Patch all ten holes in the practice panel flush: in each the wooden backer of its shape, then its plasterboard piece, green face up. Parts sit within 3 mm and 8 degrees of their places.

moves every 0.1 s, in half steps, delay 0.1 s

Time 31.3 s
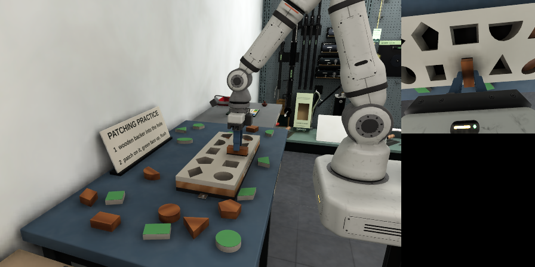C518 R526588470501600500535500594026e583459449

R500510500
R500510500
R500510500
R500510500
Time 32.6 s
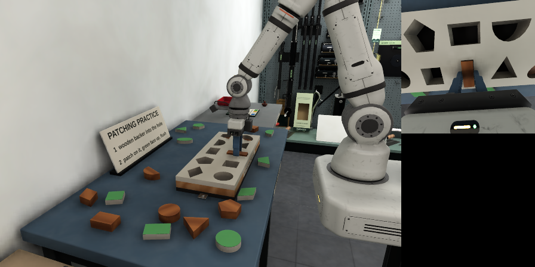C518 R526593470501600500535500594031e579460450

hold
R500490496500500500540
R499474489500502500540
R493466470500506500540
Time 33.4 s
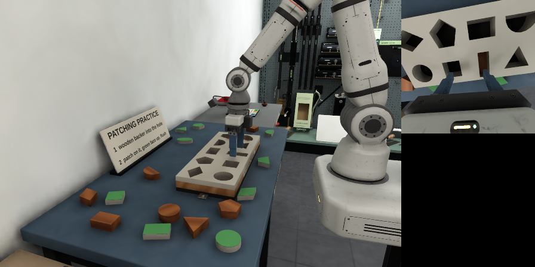C518 R523586457501600500543499590075e584458445

R479500398498518501500
R478500397498518501500
R478500397498518501500
R478500397498520501500
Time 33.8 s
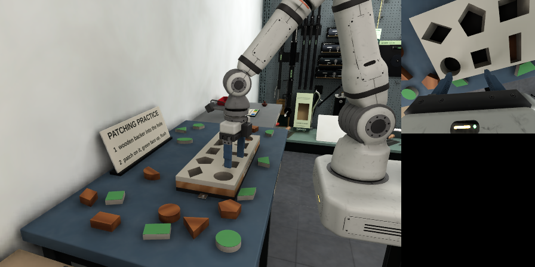C518 R519585435500600501554499584077e582459438

R479502398500520500500
R479502398499518498500
R479504398497518499500
R480510409498516501500
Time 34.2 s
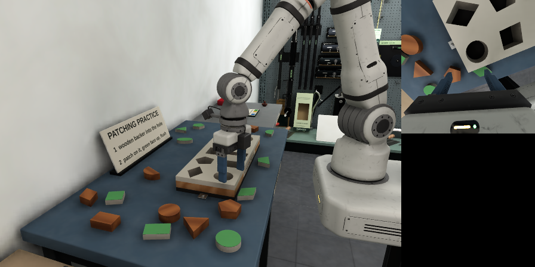C518 R514586414501600501565499576077e578460431

R486518429498512501500
R491520455498508501500
R494518480
R497514495
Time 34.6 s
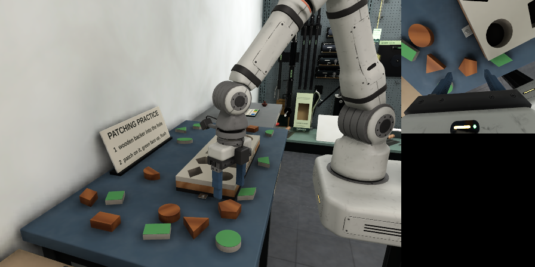C518 R512589401500600501571499570077e572463424

hold
R500502500
hold
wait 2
R503522501500502500500
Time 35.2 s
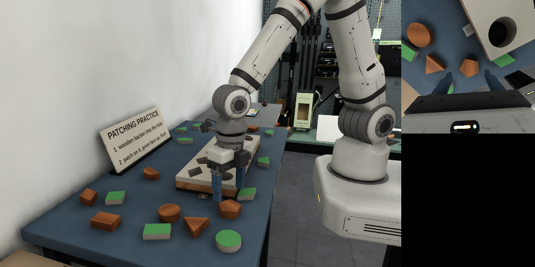C518 R511591401500600500571500570077e571464423

R503542501
R501548502
R498540501500500500496
R500524500
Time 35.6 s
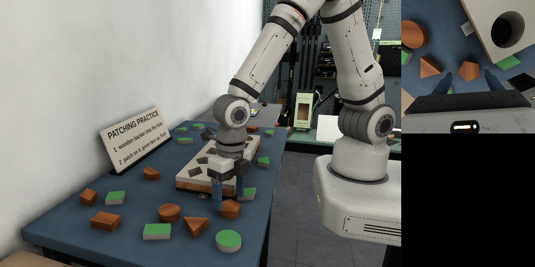C518 R512597401500600500572499570077e566466422

R500510500500500500496
hold
R500500500500500500496
hold
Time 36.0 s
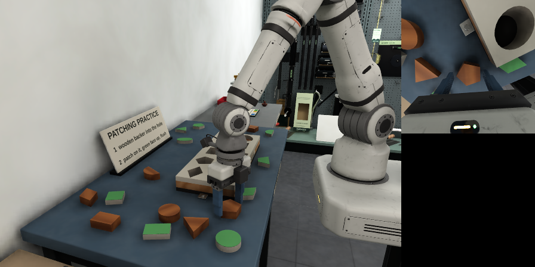C518 R512601401501600500572499570070e564468421

R500500500500500500496
hold
R500500500500500500496
hold
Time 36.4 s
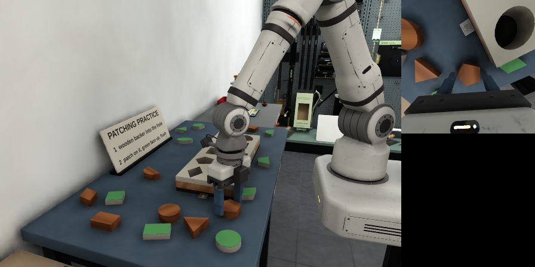C518 R512601401501600500572499570062e564468421

R500498500500500500496
hold
hold
hold
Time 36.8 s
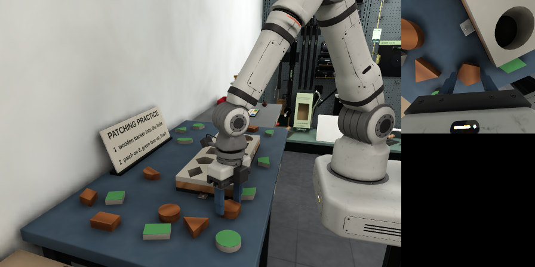C518 R512601401501600500572499570057e564468421

R500480500500500500496
R500458504
R496434518
R491426536500498500500
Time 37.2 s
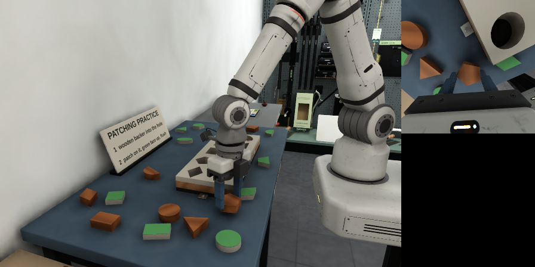C518 R512595402501600500572499570056e567466422

R484438565500496500500
R477458591500494500500
R471480605502492499500
R471494609502492499500
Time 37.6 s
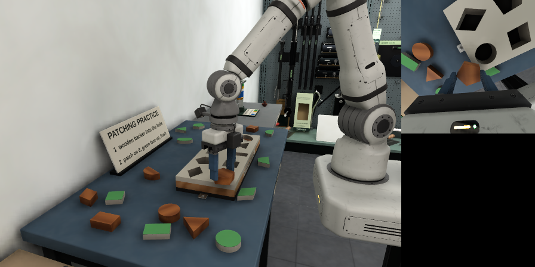C518 R508583417500600499569500572056e574462430

R473500609502492499500
R474500610501494502500
R472502611503494501500
R472504607502492499500
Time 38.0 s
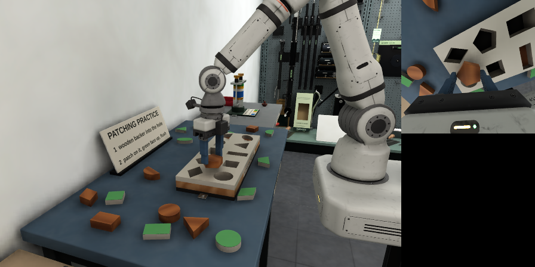C518 R502583439500600499566500575056e571463438

R477510586502494499500
R484514565501496502500
R491516536
R497516515
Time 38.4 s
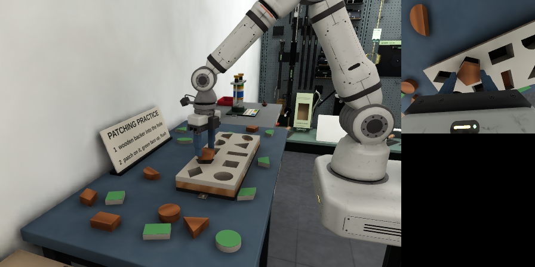C518 R498585456500600500563500578056e567465445

R499512503
hold
hold
hold
hold
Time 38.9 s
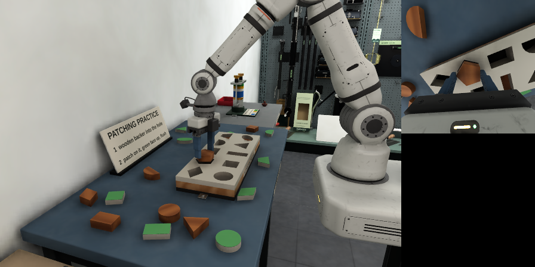C518 R497587457500600500563500578056e565466446

hold
R500502500
R502506499
R502510499
R500512500
R500510500
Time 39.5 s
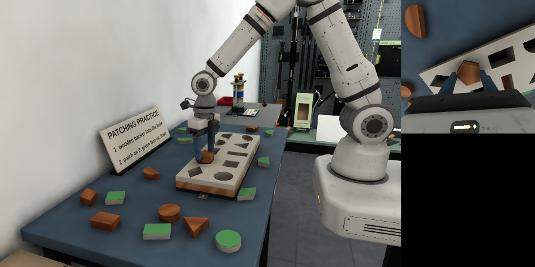C518 R497588457500600500563500578056e564466446

R500510500
R500510500
R500510500
R500510500
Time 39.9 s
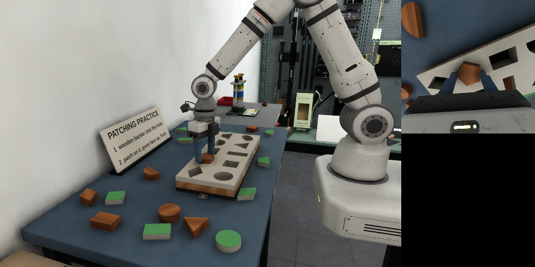C518 R497591457500600500563500578056e563467446

R500508500
R500504500
hold
hold
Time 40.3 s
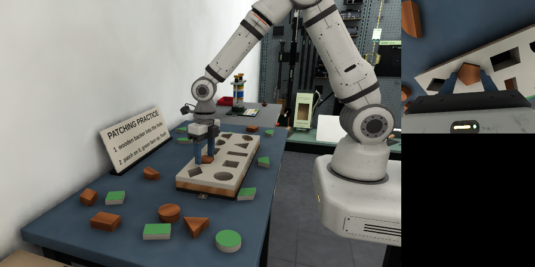C518 R497592457500600500563500578056e562468446

R500500500500500500510
R500500500500500500507
hold
hold
R497490499
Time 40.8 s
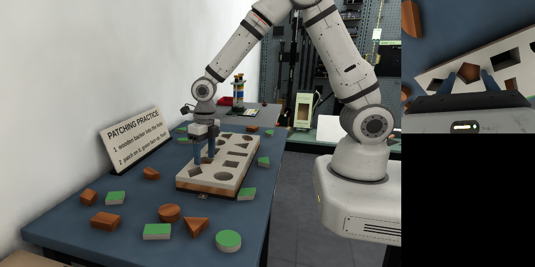C518 R497592457500600500563500578063e562468446

R490476498
R474468498500504500496
R448470495500506500500
R425480494499510498496
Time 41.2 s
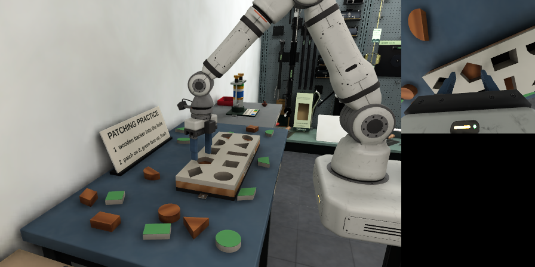C518 R494588456500600500564500577059e562467446

R410490492499512498500
R406496492500512500500
R405500490501512502500
R405502490501512502500
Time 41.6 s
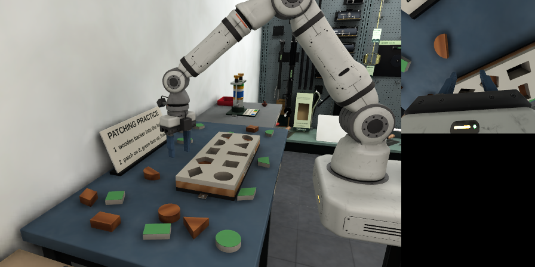C518 R475585455501600500570499572055e552474446

R404504493500512500500
R416510494500510500500
R436518495501508502500
R461520495
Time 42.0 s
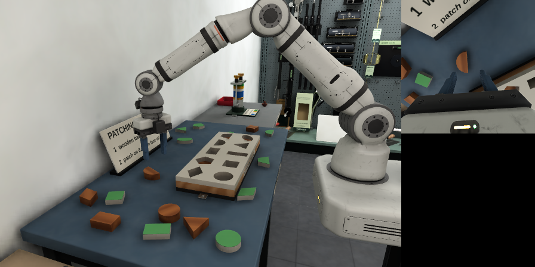C518 R456587453502600500576499566055e539485445

R481516498499502503500
R494512501
hold
hold
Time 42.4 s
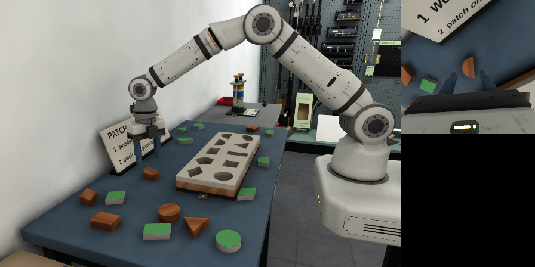C518 R452591453500600500576500564055e535490445

hold
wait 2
R500522500
R501542497
R499548498
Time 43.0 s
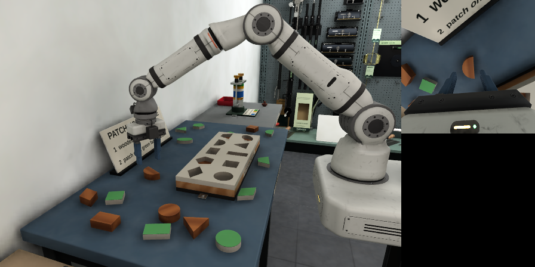C518 R452592453500600500576500564055e534490445

R500538500500500500496
R501524502
R500510500
R500502500500500500496
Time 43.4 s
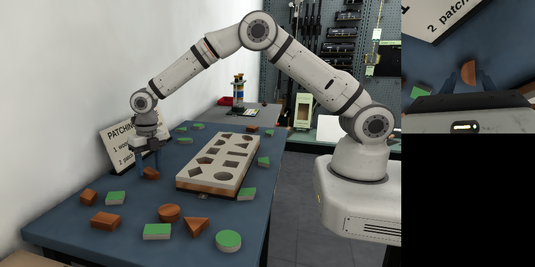C518 R452600453500600500576500564052e532494446

hold
R502500499500500500496
hold
R500500500500500500496
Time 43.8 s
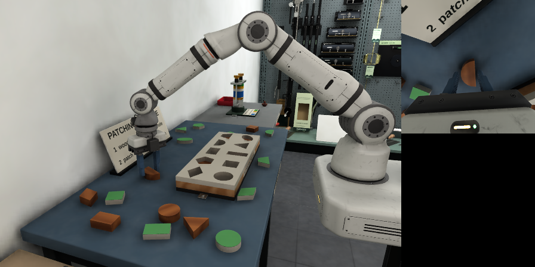C518 R452601453501600500576500564044e531494446

hold
R500500500500500500496
hold
R502498499500500500496
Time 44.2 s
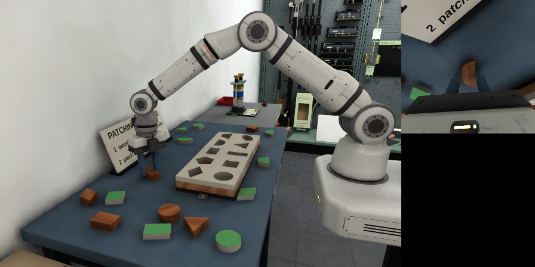C518 R452601453501600500576500564036e531494446

hold
R500500500500500500496
R501490502
R501470502500498500500
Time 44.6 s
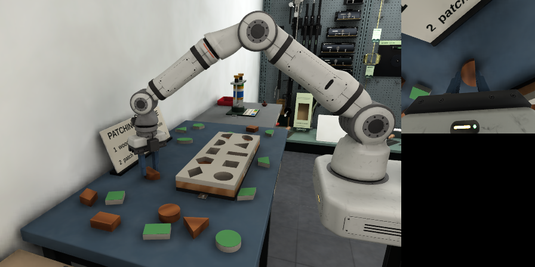C518 R452601453501600500576500564034e531494446

R511448508500488500500
R527434518500474500500
R543438532500460500500
R555450541500448500500
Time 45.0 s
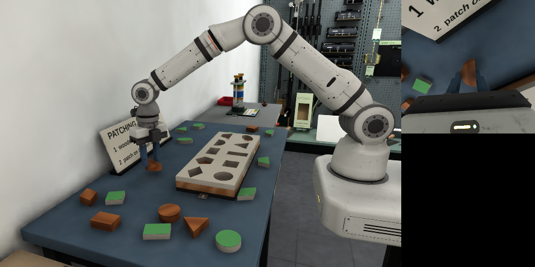C518 R455592455500600500570500571034e536489446

R560468546502442499500
R562480547502440499500
R562490547502438499500
R562494547500438500500
